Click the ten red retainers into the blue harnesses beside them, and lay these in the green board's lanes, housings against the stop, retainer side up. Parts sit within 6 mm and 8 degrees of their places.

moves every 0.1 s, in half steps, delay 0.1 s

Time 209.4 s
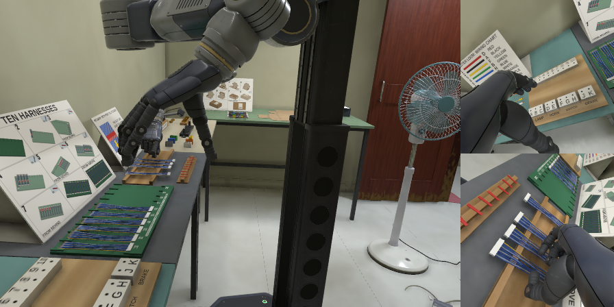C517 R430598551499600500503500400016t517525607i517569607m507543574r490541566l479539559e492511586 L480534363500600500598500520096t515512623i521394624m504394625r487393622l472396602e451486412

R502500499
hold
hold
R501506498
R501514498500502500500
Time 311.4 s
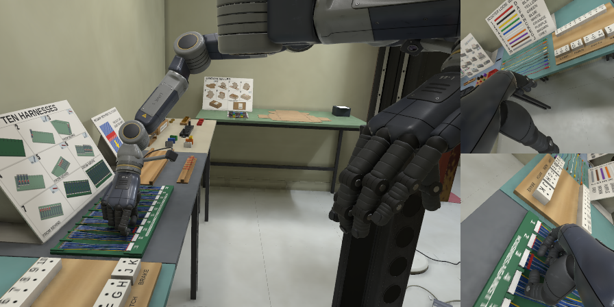C517 R443602421500600500498500400014t517526607i518567608m506543573r490540566l478539559e473497492 L542534325500600500594500533096t515512623i521394624m504394625r487393622l472396602e507487370

hold
R502500501t500504500i500496500m500500501
R501500498t500505500i500495500
R501500498i500495500
R502500501i501495500
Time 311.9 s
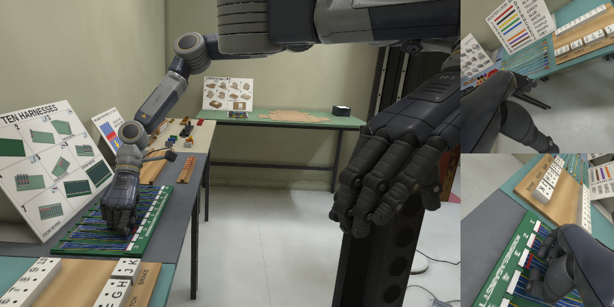C517 R443602420500600500498500400007t517530607i518563608m506543574r490540566l478539559e473497492 L543534325500600500594500533096t515512623i521394624m504394625r487393622l472396602e507487370

R504500501t501502500i501495500
R504500501i501495500
R506500502t500503500i500495500
R508500502t499503500i500495500
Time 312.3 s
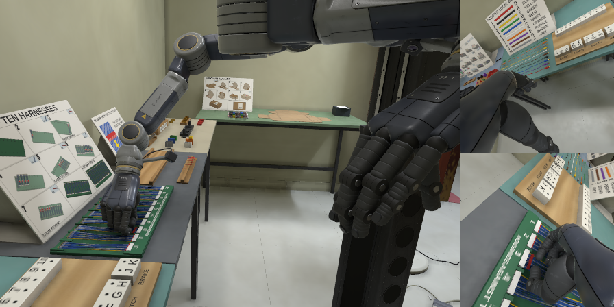C517 R443602420500600500498500400002t518533607i519557608m506543574r490540566l478539559e473497492 L543534325500600500594500533096t515512623i521394624m504394625r487393622l472396602e507487370

R508500500t500504500i501495500
R508498500t500504500
R510498501i500497500
R510498503t500503500
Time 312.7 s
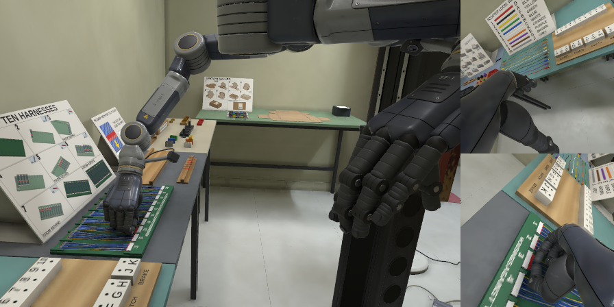C517 R445602420500600500498500400000t517537607i519551608m506543574r490540566l478539559e473497492 L543534325500600500594500533096t515512623i521394624m504394625r487393622l472396602e507487370

R510500503t500504500
R508500502t500505499
R510500503t500502499i500498499
R512500503t501504497i501496497m500500498r500500499l501500499
